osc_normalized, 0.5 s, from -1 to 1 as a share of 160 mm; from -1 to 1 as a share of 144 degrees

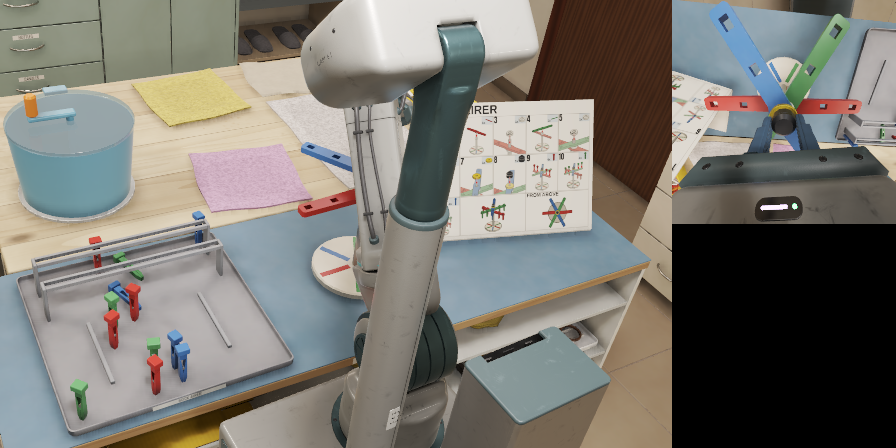R 518 -254 1095, 0 1 -100, -12 99 1, 33. Base. Camera -497 534 1901, 65 -46 -60, -51 -85 10

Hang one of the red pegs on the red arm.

[-0.004, 0.000, 0.000, -0.001, 0.000, 0.001, 0.21, 0.000, 0.000, 0.000]
